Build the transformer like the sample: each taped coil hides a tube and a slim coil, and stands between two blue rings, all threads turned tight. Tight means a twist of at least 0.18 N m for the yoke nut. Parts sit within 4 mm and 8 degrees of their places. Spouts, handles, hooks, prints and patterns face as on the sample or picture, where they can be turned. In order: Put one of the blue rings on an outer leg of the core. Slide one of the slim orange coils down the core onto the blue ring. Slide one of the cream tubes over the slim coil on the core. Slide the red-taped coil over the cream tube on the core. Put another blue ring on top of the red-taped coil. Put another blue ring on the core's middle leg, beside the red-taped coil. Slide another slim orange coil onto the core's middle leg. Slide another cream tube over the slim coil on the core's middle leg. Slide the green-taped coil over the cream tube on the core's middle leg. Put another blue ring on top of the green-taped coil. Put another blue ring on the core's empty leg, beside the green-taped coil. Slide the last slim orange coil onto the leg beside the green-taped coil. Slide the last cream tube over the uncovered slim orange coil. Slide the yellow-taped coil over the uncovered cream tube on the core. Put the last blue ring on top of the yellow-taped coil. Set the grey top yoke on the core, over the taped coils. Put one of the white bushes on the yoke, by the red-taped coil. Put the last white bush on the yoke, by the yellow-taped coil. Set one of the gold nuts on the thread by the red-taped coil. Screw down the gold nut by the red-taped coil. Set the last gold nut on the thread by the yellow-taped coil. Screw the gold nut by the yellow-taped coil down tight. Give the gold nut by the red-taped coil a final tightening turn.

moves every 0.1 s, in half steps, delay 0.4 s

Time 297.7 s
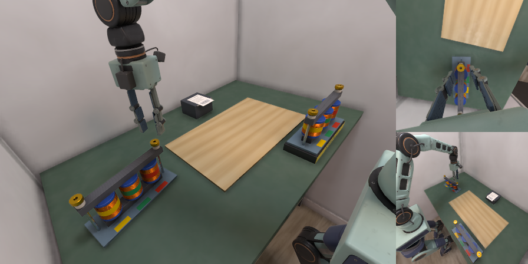C535 R460566359500600500594500465045e534468322

R540484479
R525492487
R511498495
hold
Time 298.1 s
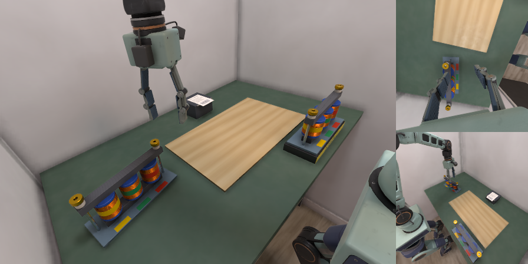C535 R475554351499600501594501465079e550457314

hold
hold
hold
hold
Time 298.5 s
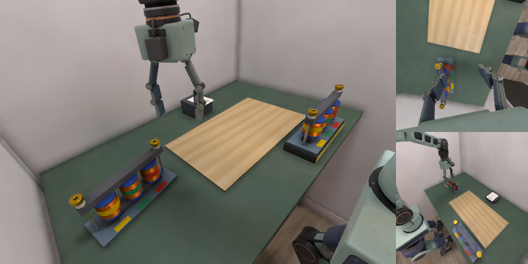C535 R482552348500600501594500465090e556454310

R500502500
hold
hold
hold
hold
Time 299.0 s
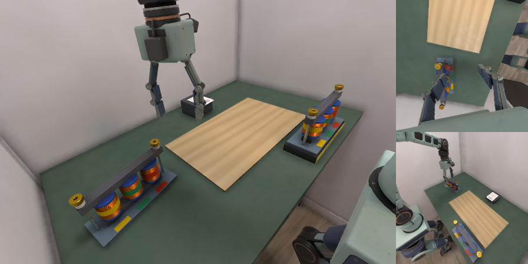C535 R482552348500600500594500465090e556454311

hold
hold
hold
hold
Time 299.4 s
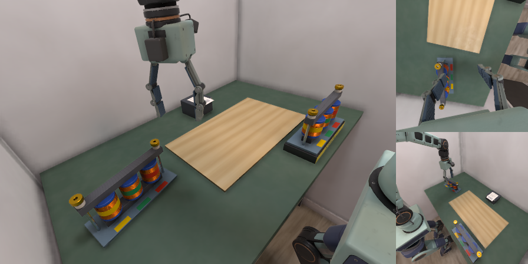C535 R482552348500600500594500465090e556454311

hold
hold
hold
hold
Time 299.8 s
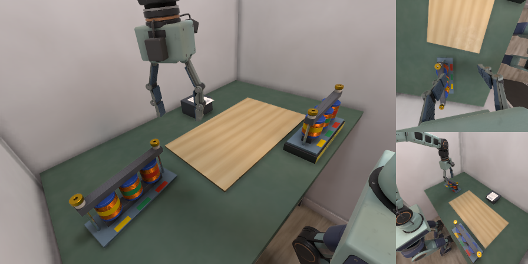C535 R482552348500600500594500465090e556454311

done
